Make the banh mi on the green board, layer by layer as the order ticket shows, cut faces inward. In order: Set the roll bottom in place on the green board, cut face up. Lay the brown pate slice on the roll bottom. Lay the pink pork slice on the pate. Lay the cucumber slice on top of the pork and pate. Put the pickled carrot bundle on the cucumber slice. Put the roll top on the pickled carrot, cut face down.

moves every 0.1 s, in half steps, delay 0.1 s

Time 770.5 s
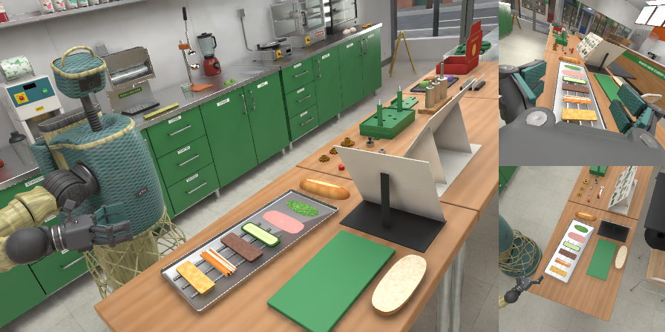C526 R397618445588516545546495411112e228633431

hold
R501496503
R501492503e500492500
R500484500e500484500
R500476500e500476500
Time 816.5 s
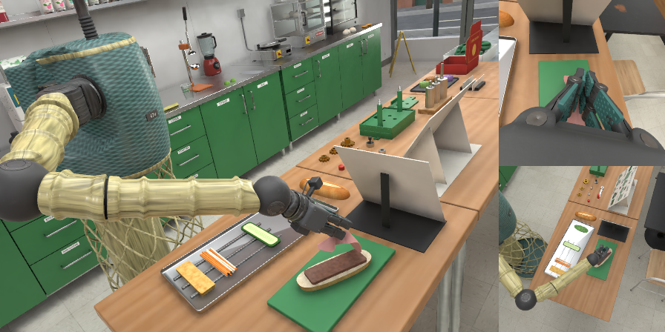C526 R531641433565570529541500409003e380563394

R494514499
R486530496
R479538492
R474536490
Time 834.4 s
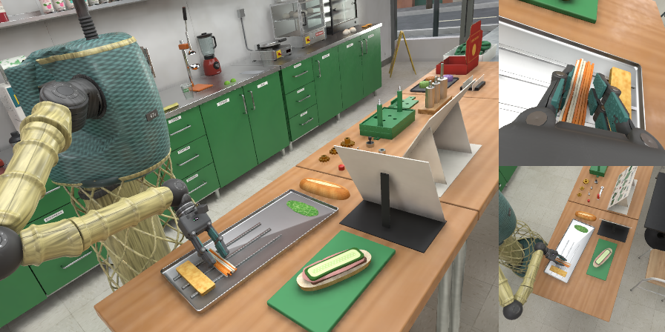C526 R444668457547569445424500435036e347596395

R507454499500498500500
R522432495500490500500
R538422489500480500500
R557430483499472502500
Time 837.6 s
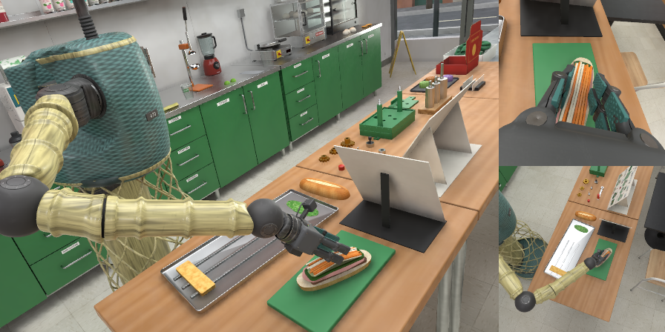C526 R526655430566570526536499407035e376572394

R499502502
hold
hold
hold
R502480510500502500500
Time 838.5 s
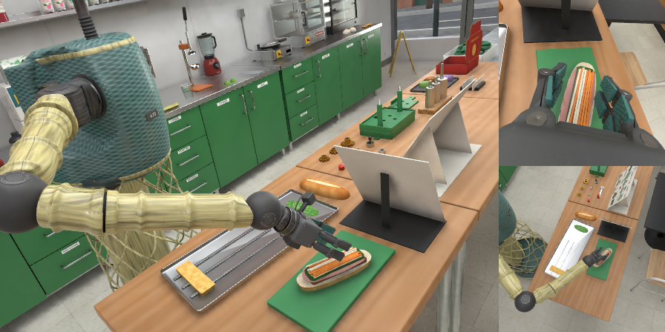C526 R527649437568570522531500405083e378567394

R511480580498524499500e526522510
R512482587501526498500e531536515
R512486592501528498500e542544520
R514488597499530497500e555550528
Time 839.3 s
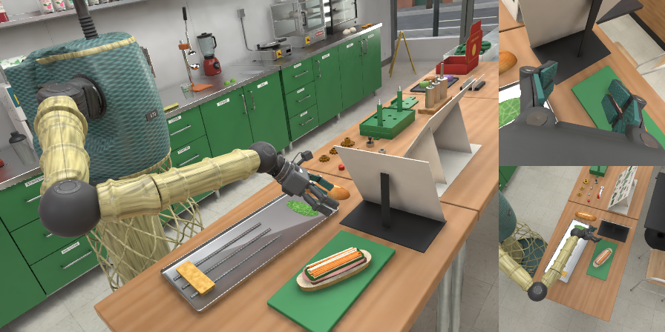C526 R532643479572569489486499401087e401584406

R512506601500534500500e594548569
R513508599499532497500e592550577
R511514598498532499500e592546586
R511516598498532499500
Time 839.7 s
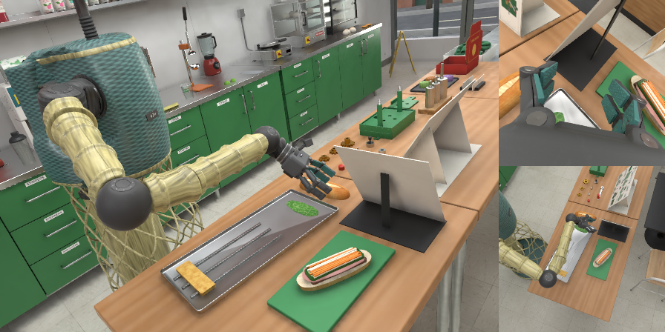C526 R534645499568568473464500407087e421594422

R511522598498530499500
R511528598498530499500
R511534594501530498500
R509540588501526498500
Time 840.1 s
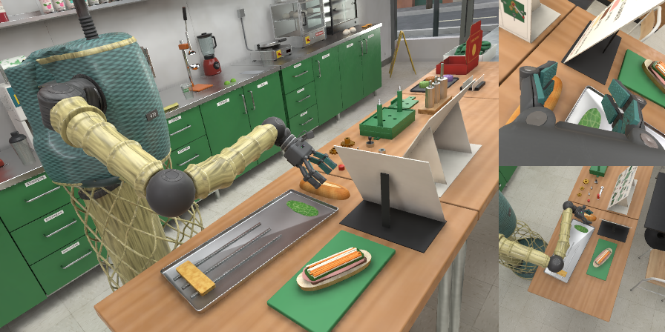C526 R536650520560568458443500418087e439604445

R506542576498522499500
R505540560498518499500
R503530539500512500500
R501522521
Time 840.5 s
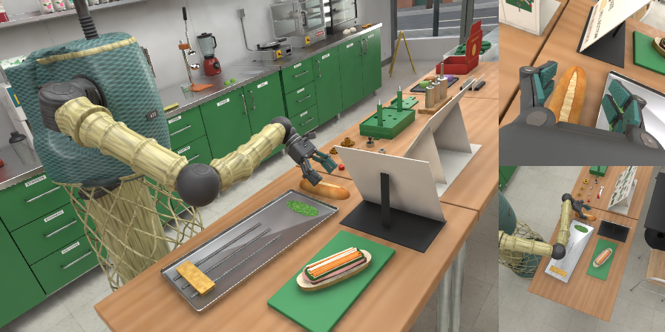C526 R538659536553567448430500428087e446611462

hold
R500502500
hold
hold
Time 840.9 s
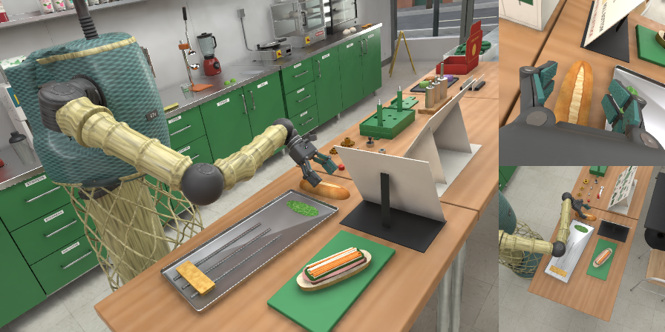C526 R538661537552567448430500429087e446612463

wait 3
R498500499
hold
R500500500
hold
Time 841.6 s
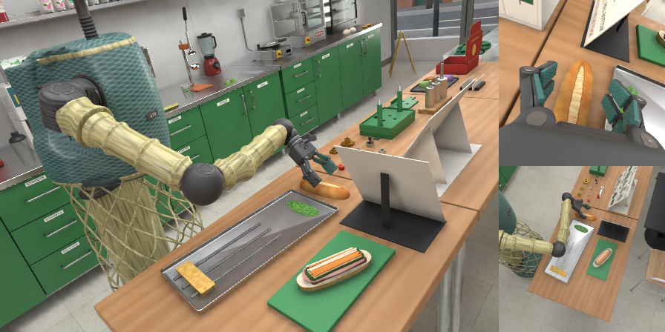C526 R538661537553567448430500429087e446612463

R500500500
R499512502
R496526505499502497500e494520508
R495532506e491524509
R495530506
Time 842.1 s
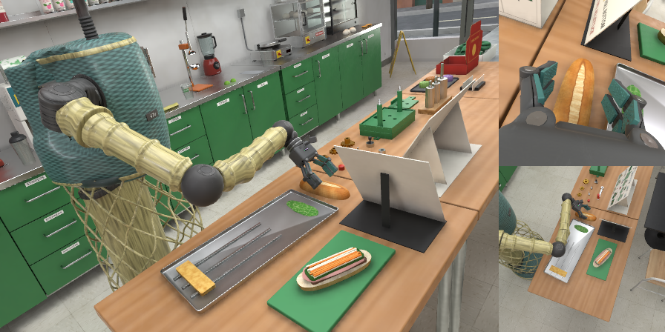C526 R537665538553567447429500429087e445615464

R496526505
R497520501
R500512500
hold
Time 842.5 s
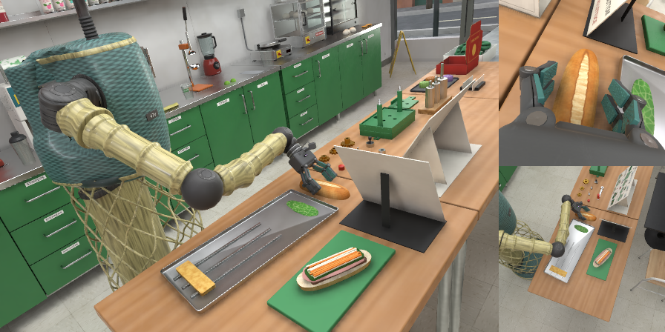C526 R537670538553566447429500430087e445617465

hold
R499498502500500500470
hold
hold
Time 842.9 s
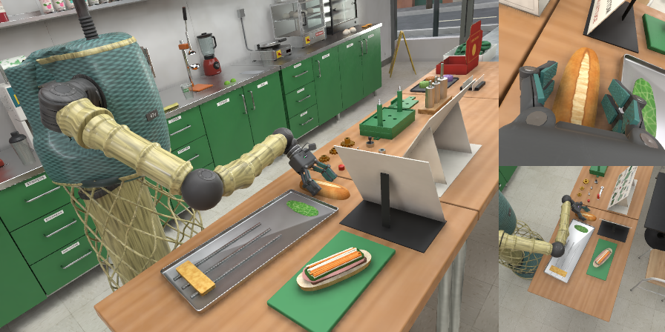C526 R537670538553566447429500430076e445617465

hold
hold
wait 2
R498480499
R494454495500498500500
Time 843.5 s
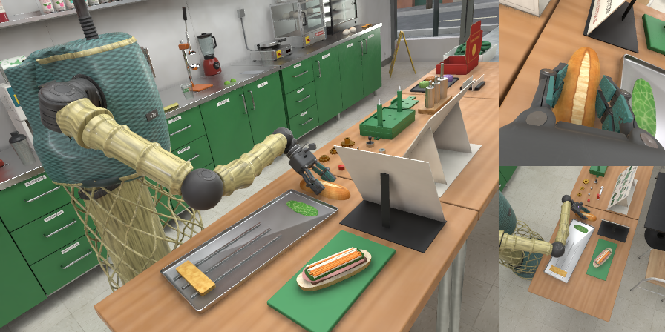C526 R536669538553567447429500429058e445616465

R483432481500494500500
R470422461500490500500
R461428442499482502500
R460438426499476502500
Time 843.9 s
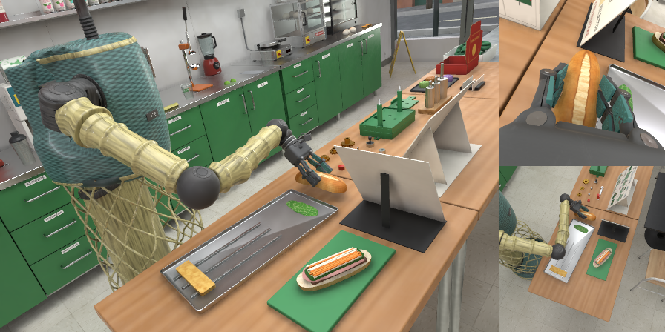C526 R532655533556566451434500425058e441608451

R462452411501472503500
R469464403501468503500e415454380
R476472398501468503500e405454384
R481478396499468502500e399452392
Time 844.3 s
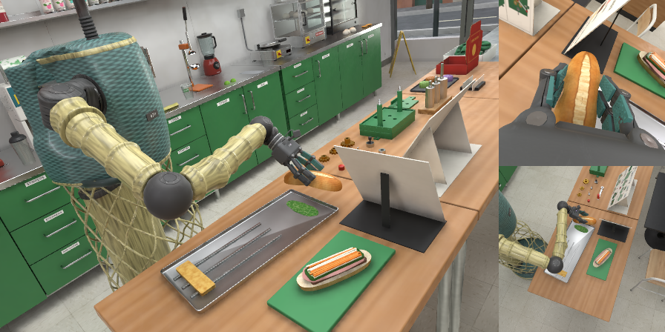C526 R524645513565567465453500412058e424597425

R486484394500466500500
R491488394502464501500
R493490393501464503500
R495492394501466503500e396452435
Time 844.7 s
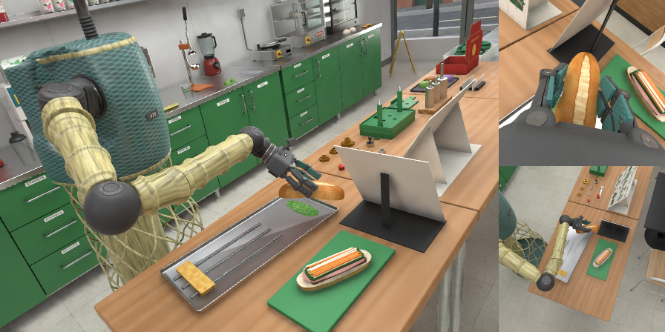C526 R522642489571568483477499403058e400585406

R500494394501466503500
R502496393501466503500
R505498392501466503500
R507500393502466501500
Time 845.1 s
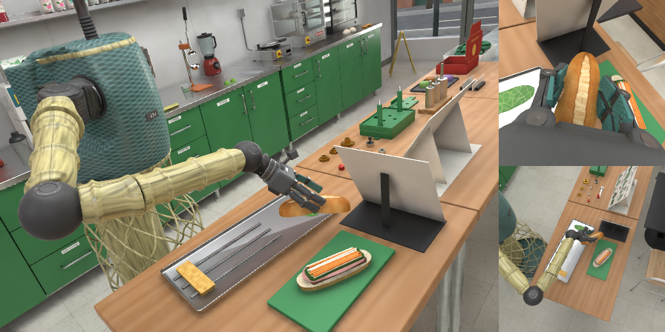C526 R521641466572569502503499400058e381574396

R510500401502470501500e458452482
R512500408500474500500
R514504416499476502500
R515506423499480502500e499474497
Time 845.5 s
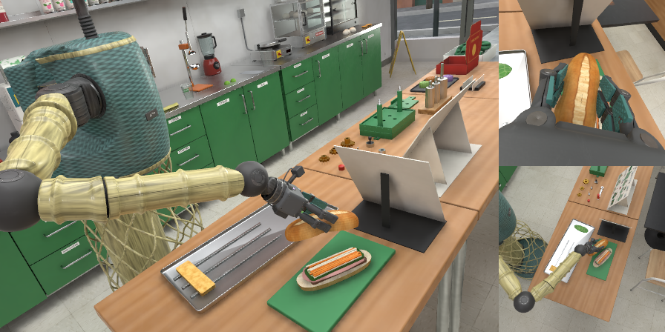C526 R524641444570569518525500403058e375563393

R515508436500484500500
R509516453500488500500
R503516470
R501508489499498502500
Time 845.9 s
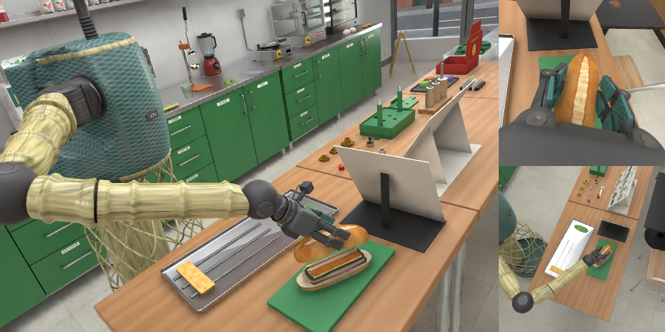C526 R526644431567569526536500407058e375564393

hold
hold
hold
hold
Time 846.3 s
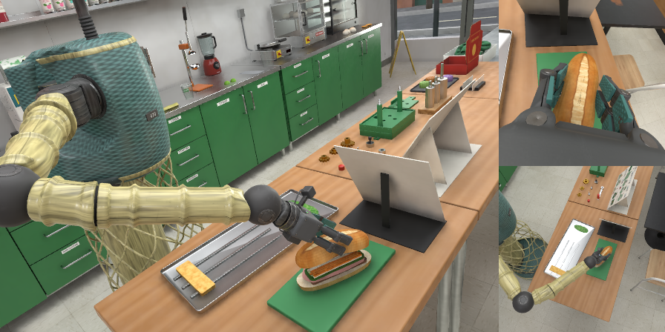C526 R526644430567570526536500407058e375564393

hold
hold
R500498504
hold
hold
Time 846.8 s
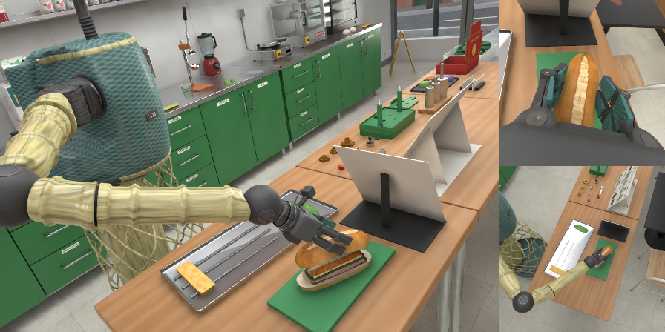C526 R526644430567570526536500407058e375564393

R499516502
R497534501501500498500
R497538501
R498532499
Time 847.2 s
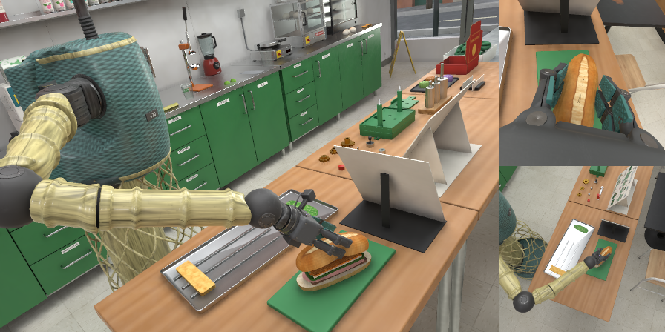C526 R526649430567569526536500407058e376567393

R500526500
R499520502498500499529
R501508503
hold
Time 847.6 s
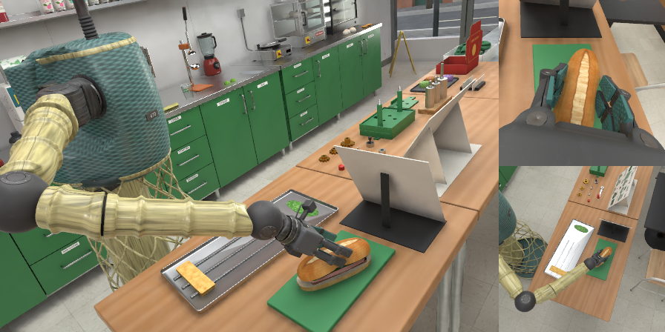C526 R526655430568569526536500407063e377569394

hold
R499500502
hold
hold
hold
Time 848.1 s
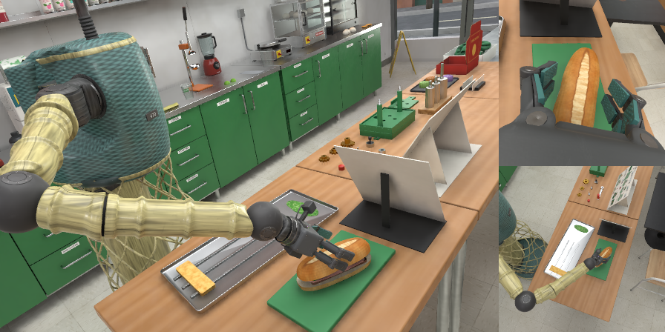C526 R526655430568569526536500407087e377569394

R497476501
R493452501
R478432500
R459424503502500501525
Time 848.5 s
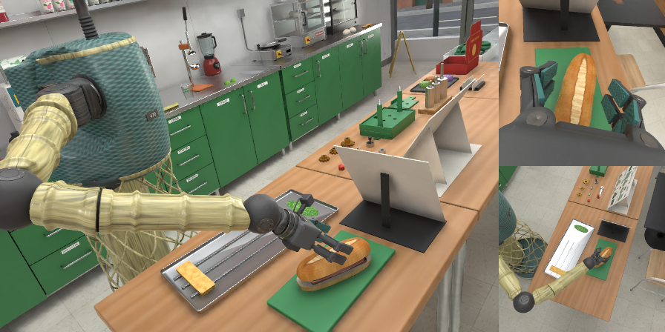C526 R524646430568569526536499407087e373564392

R439422502
R424430502e416474485
R424440502e413482487
R433450501
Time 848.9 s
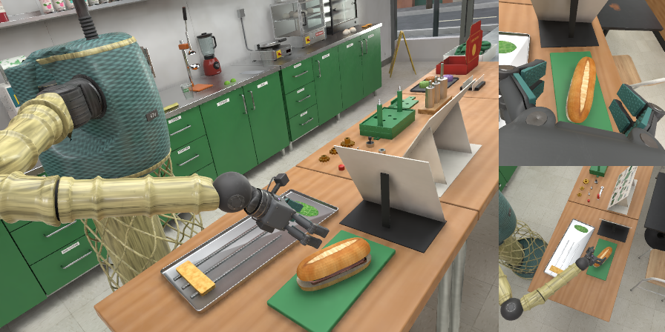C526 R508630430568569526536500407112e356558389

R453462502
R470478503
R488490503
R497496501
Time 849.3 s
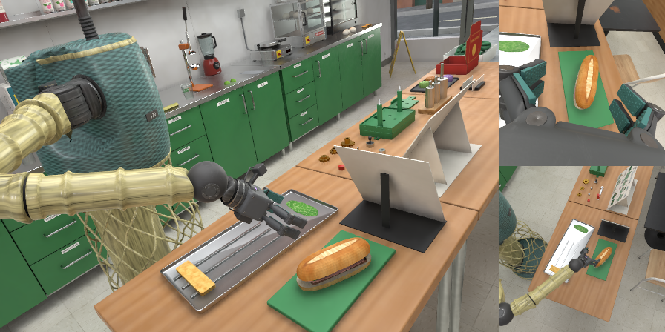C526 R501625430568569526536500407112e347556389

hold
hold
hold
hold
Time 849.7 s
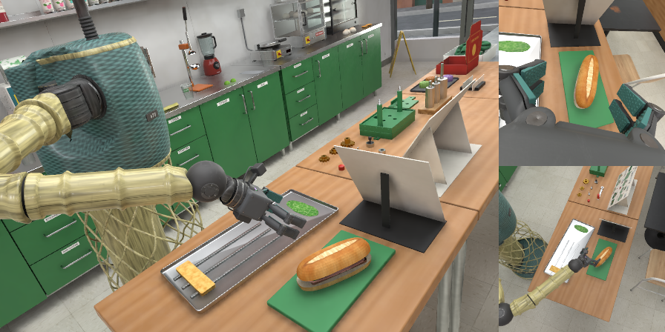C526 R501625430567569526536500407112e347556389

hold
hold
hold
hold
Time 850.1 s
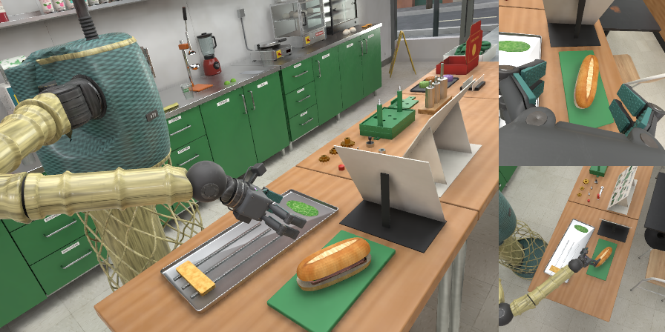C526 R501625430567569526536500407112e347556389

done
